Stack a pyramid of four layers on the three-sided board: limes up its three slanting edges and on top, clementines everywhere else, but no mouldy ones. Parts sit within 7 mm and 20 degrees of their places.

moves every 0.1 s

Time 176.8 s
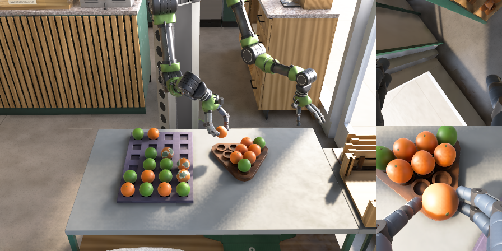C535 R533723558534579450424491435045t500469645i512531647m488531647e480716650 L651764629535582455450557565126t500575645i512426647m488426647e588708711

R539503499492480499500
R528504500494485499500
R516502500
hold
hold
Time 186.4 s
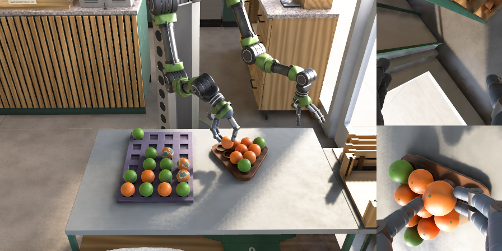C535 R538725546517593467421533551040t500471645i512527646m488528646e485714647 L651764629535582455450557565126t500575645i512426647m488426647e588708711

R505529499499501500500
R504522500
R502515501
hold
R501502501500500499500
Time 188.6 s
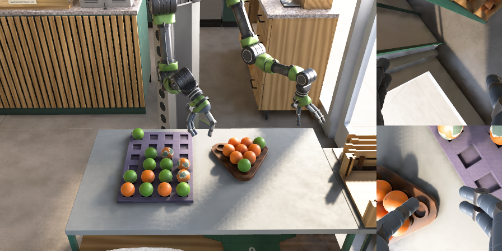C535 R510724557506592462414524544055t500463645i512535647m488535647e476719659 L651764629535582455450557565126t500575645i512426647m488426647e588708711

R432496525497496509500
R432497525497496509500
R432497525497496509500
R433497524497496509500
R433498524497496509500
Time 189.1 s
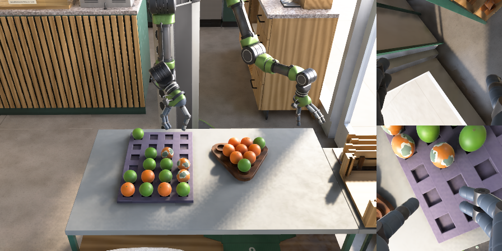C535 R483723566498591458409516538055t500463645i512535647m488535647e471721669 L651764629535582455450557565126t500575645i512426647m488426647e588708711

R433499524498496509500
R432500524498496509500
R433501524498496509500
R436503523497496509500
R441505522497496509500
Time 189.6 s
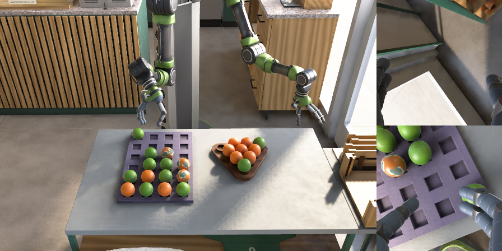C535 R459723575491589455406507533055t500463645i512535647m488535647e469721675 L651764629535582455450557565126t500575645i512426647m488426647e588708711

R450506519498497508500
R460507516498497507500
R475505511
R487503506
hold
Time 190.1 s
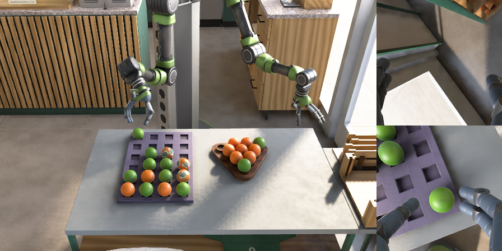C535 R445726580486587452404500529055t500463645i512535647m488535647e470721678 L651764629535582455450557565126t500575645i512426647m488426647e588708710

R498500501
hold
hold
R500513501t500497500i500503500m500503500
R500526501
R500535502
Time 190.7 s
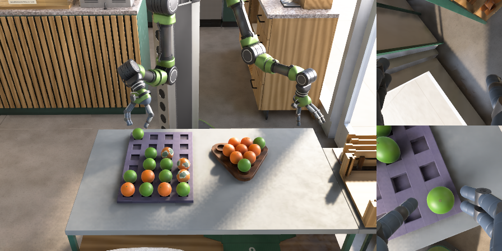C535 R444729580485587452404500529058t500462645i512537647m488537647e470722679 L651764629535582455450557565126t500575645i512426647m488426647e588708710

R500533502
R500526502500501500500
R500517501
R500509501
hold
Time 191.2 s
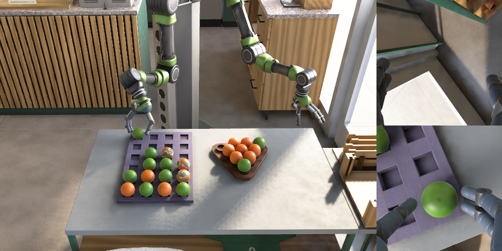C535 R444739580485587453405500530060t500461645i512538646m488538647e473721684 L651764629535582455450557565126t500575645i512426647m488426647e588708710

hold
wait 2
Rt500505500i500495500m500495500
hold
Ri500495500m500495500
Rt500505500i500495500m500495500
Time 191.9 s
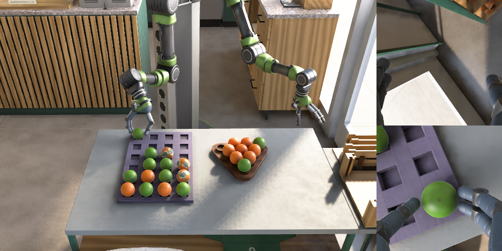C535 R444739580485587453405500530052t500465645i512534647m488534647e473721684 L651764629535582455450557565126t500575645i512426647m488426647e588708710

Rt500505500i500495500m500495500
Ri500495500m500495500
Rt500499500i500499500m500499500
Rt500503499i500498499m500498499
Rt500507499i500496499m500496499
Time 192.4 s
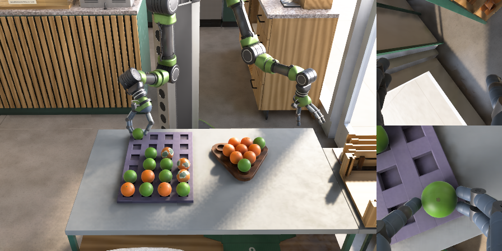C535 R444739580485587453405500530046t500468645i512530646m488530647e473721684 L651764629535582455450557565126t500575645i512426647m488426647e588708710

Ri500495499
R501495500500499500500m500495499
R505487500499497499500t500506499i500494499m500494499
R513479498499493499500
R525474495498487498500
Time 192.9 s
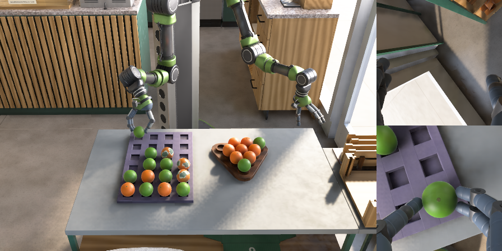C535 R446736580488586451403501526044t500469645i512530646m488530646e472722683 L651764629535582455450557565126t500575645i512426647m488426647e588708710

R538474492497482497500
R550476489497480496500
R558480487497479496500
R562483486497478496500
R564485485497478496500
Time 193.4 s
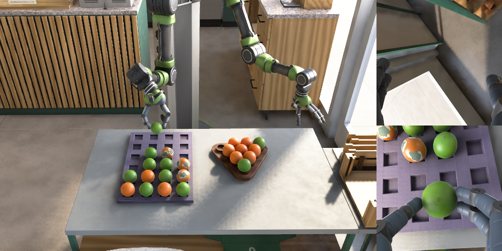C535 R467727574505585447400505499043t500469645i512530646m488530646e470721677 L651764629535582455450557565126t500575645i512426647m488426647e588708710

R565487485497478496500
R565489485497478495500
R565490485497478495500
R565490485496478495500
R565491485496478496500
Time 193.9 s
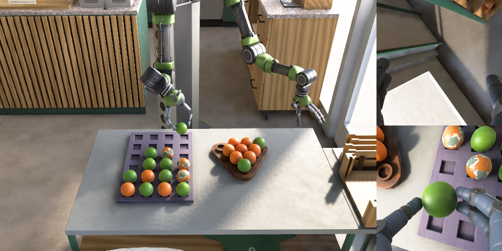C535 R491724568524582448405510472043t500469645i512530646m488530646e470721668 L651764629535582455450557565126t500575645i512426647m488426647e588708710

R565493485496478496500
R566494484497478496500
R564496485497478495500
R561498486497478495500
R553500488497480496500
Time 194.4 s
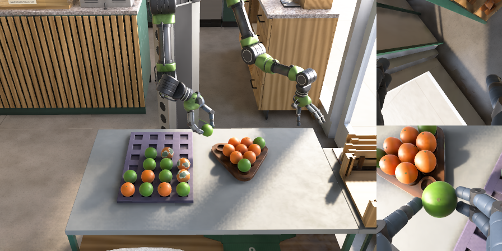C535 R517722562543578455418513444043t500469645i512530646m488529646e473718655 L651764629535582455450557565126t500575645i512426647m488426647e588708711

R544503490497482496500
R532504493498487497500
hold
R508501499499496499500
hold
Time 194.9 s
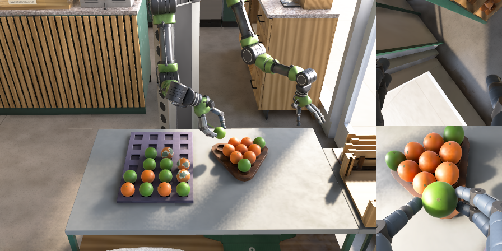C535 R530723559553575461429514431043t500469645i512530646m488529646e476716648 L651764629535582455450557565126t500575645i512426647m488426647e588708711

hold
hold
hold
R502512499
R504524497
R506531497
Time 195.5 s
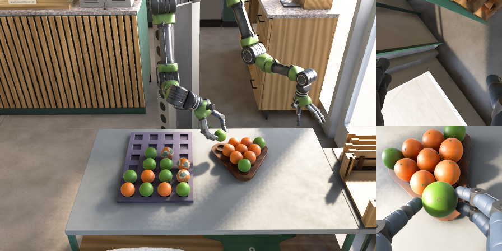C535 R531726558553575461430514430043t500469645i512530646m488529646e476716648 L651764629535582455450557565126t500575645i512426647m488426647e588708711

R505530497500501501500
R504522498
R503514500
R501507500
hold
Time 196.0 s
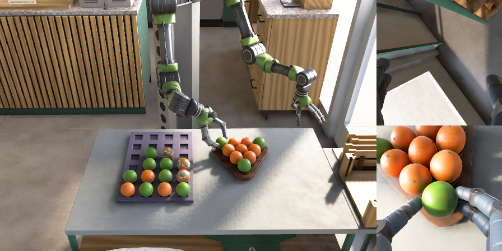C535 R532735557552576461429513431043t500469645i512530646m488529646e476716650 L651764629535582455450557565126t500575645i512426647m488426647e588708711

hold
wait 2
Rt500503500i500497500m500498500
R499497501t500501500i500499500m500499500
R497493501t500498500i500502500m500502500
R493488500t500497500i500503500m500503500
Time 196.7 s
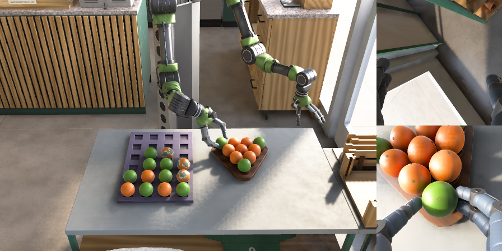C535 R532735557552576461429513431045t500468645i512530647m488530647e476716650 L651764629535582455450557565126t500575645i512426647m488426647e588708711

R486481498499501501500t500496500i500504500m500504500
R477475495498503502500t500494500i500507500m500507500
R465474489497504503500
R453476482497504504500t500496500
R445481476497504504500
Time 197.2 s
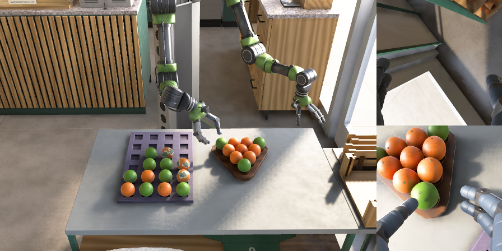C535 R524728555549576458427510433058t500462645i512537647m488537647e474715647 L651764629535582455450557565126t500575645i512426647m488426647e588708711

R440486472497504504500
R439491470497504504500
R438494469497504504500
R438497468497504504500
R438499468496505504500
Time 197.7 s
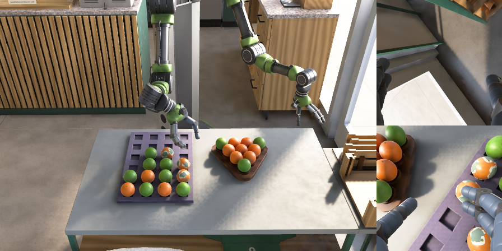C535 R498723542543577452423503437060t500461645i512538647m488538647e467711638 L651764629535582455450557565126t500575645i512426647m488426647e588708711

R438500468496505505500
R438500468497505505500
R438500468497504505500
R439501467497504504500
R439502467496504504500
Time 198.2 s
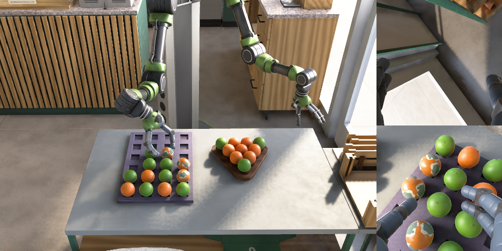C535 R475724529536577447419497441060t500461645i512538647m488538647e458705629 L651764629535582455450557565126t500575645i512426647m488426647e588708711

R439503468496505504500
R442504470496505505500
R446506473497505504500
R455507478497504504500
R463507483498503503500
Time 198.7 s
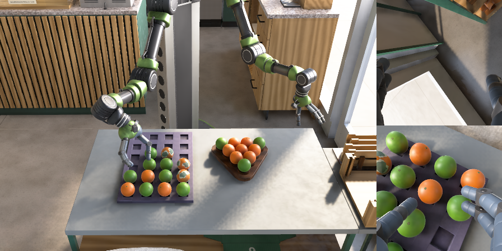C535 R452726517529576441416490446060t500461645i512538647m488538647e449696620 L651764629535582455450557565126t500575645i512426647m488426647e588708711

R477505490498502503500
R487502495
hold
hold
hold
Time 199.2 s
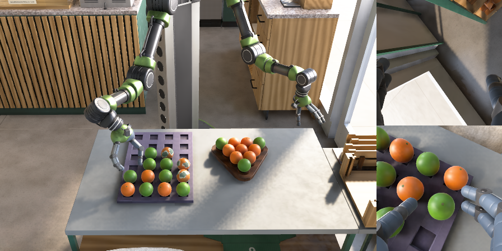C535 R444728513525575439415486448060t500461645i512538647m488538647e446693618 L651764629535582455450557565126t500575645i512426647m488426647e588708711

hold
hold
hold
R502498502
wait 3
R500499501
hold
hold
R498511500
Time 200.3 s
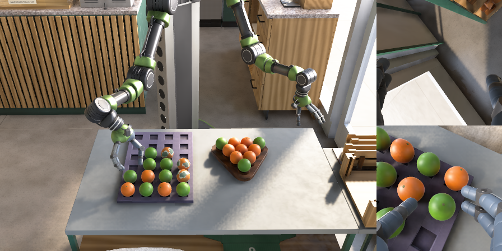C535 R445728513525575439416487448060t500461645i512538647m488538647e447693618 L651764629535582455450557565126t500575645i512426647m488426647e588708711

R496524500
R495531499
R496531500
R497523500
R498515501500500500500
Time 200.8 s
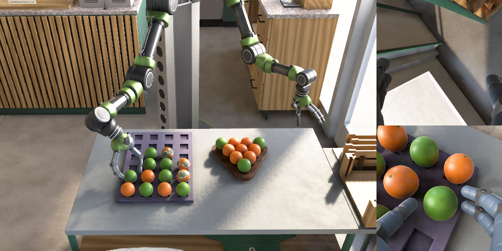C535 R443738512525575439416487448060t500461645i512538647m488538647e446693618 L651764629535582455450557565126t500575645i512426647m488426647e588708711

R499507500
R500503501
hold
hold
hold
Rt500505500i500495500m500495500
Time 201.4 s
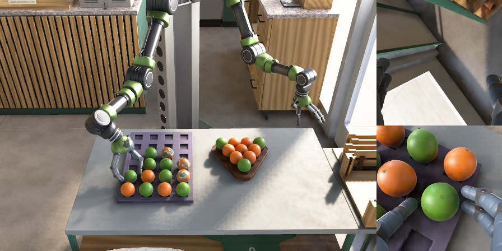C535 R443741512525575439415487448060t500461645i512538647m488538647e446692617 L651764629535582455450557565126t500575645i512426647m488426647e588708711

hold
Rt500505500i500495500m500495500
Rt500505500i500495500m500495500
Rt500505500i500495500m500495500
Rt500505500i500495500m500495500
Rt500501500i500499500m500499500
Rt500505499i500497499m500497499
Rt500507498i500495499m500495499
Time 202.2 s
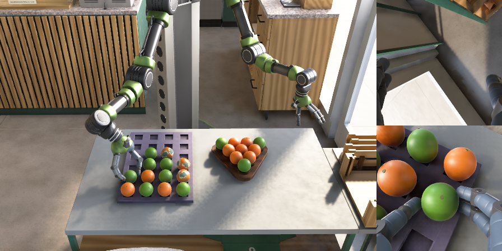C535 R443741512525575439415487448047t500468646i512531647m488532647e446692617 L651764629535582455450557565126t500575645i512426647m488426647e588708711

hold
R501493502t500507499i500494499m500494499
R504483503501500500500
R510471504502501500500
R519459507504501500500
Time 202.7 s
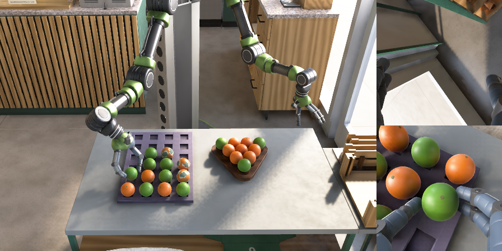C535 R444736513525576440415487448045t500469645i512531647m488531647e446693618 L651764629535582455450557565126t500575645i512426647m488426647e588708711

R531454511505501501500
R544454516505501501500
R556460519505501501500
R564467522505501501500
R569475524506501500500
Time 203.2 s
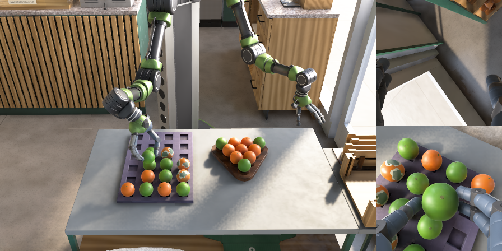C535 R464720519523581446415490449045t500469645i512531647m488531647e455698620 L651764629535582455450557565126t500575645i512426647m488426647e588708711

R571481525506501500500
R572485525506501500500
R572488525506501501500
R573490525505501501500
R573491525505501501500
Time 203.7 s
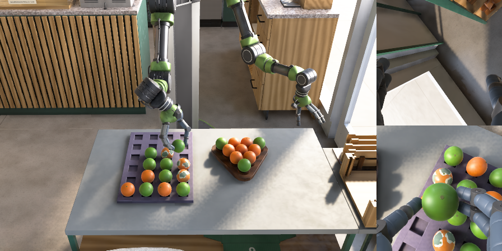C535 R492715528521585452414493450045t500469645i512531647m488531647e467702624 L651764629535582455450557565126t500575645i512426647m488426647e588708711

R573491525505501500500
R573491525506501500500
R573492526506501500500
R574491526506501501500
R573492525505501501500
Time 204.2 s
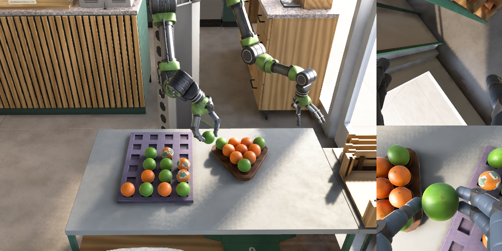C535 R518713536519589458413496451045t500469645i512531647m488531647e480704626 L651764629535582455450557565126t500575645i512426647m488426647e588708711

R573492525505501501500
R573493525505501500500
R573494525506501500500
R571496525506501500500
R568498523506501501500
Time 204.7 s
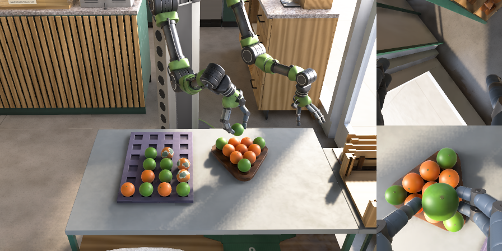C535 R550711546517592465412499452045t500469645i512531647m488531647e493701627 L651764629535582455450557565126t500575645i512426647m488426647e588708711

R560502521505501501500
R550504517504501500500
R535505513503501500500
R520503508
hold
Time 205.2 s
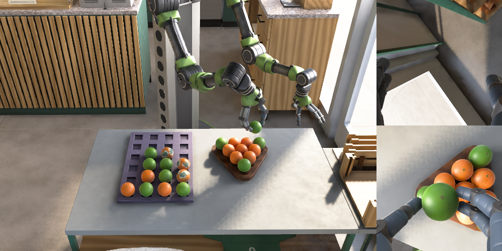C535 R567712552516594470411500454045t500469645i512531647m488531647e502698627 L652764629535582455450557565126t500575645i512426647m488426647e588709711

hold
hold
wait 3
R498499501
hold
hold
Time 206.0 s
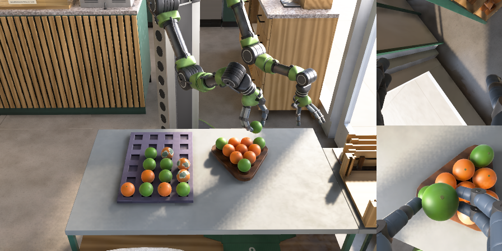C535 R567713552516594470411500454045t500469645i512531647m488531647e503698627 L652764629535582455450557565126t500575645i512426647m488426647e588709711

hold
hold
R500513502
R500527503
R500535503
R500533502
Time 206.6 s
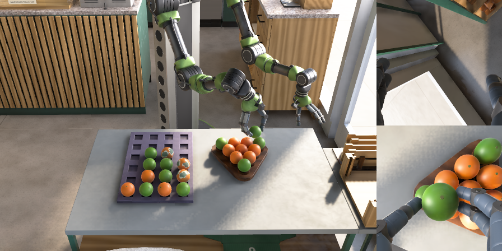C535 R567719552516594470411500453045t500469645i512531647m488531647e502700629 L652764629535582455450557565126t500575645i512426647m488426647e588709711

R500524502
R500516501
hold
R499503501
hold
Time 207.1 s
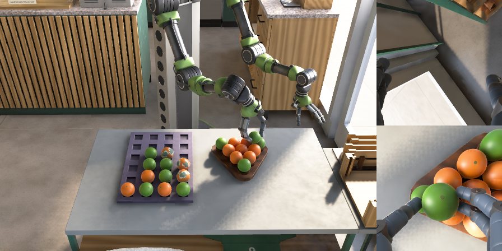C535 R567726552516594470411500453045t500469645i512531647m488531647e500702631 L652764629535582455450557565126t500575645i512426647m488426647e588708711

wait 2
R500498501t500503499i500497499m500497499
R499496501t500501500i500499500m500499500
R497492501t500498500i500502500m500502500
R495486501500502500500t500497500i500503500m500503500
R490476500502507500500t500496500i500504500m500504500
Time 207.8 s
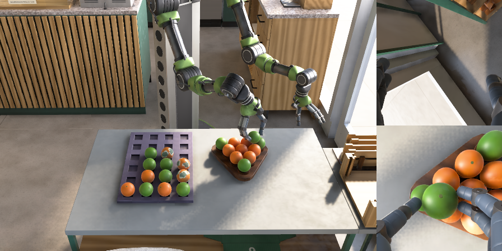C535 R566724552516594470411500454050t500466645i512533647m488533647e500702631 L652764629535582455450557565126t500575645i512426647m488426647e588709711

R483466498504512500500t500493500i500507500m500506500
R469462493505516500500
R454464487506518500500i500504500
R441473480506519499500
R434483476506519499500
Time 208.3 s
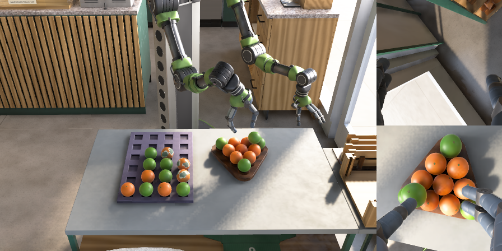C535 R554712549511596473404503473061t500460645i512538647m488538647e497700627 L652764629535582455450557565126t500575645i512426647m488426647e588708711

R431493473506519500500
R430501472507519500500
R430506471506519500500
R430510471506519500500
R430512471506519500500
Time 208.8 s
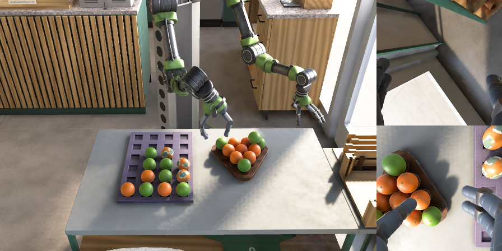C535 R526712538505598480400505499061t500460645i512539647m488538647e486700622 L651764629535582455450557565126t500575645i512426647m488426647e588708711

R430513471506519500500
R430513471506519500500
R430513471506519500500
R430513471505519500500
R430513471506519500500
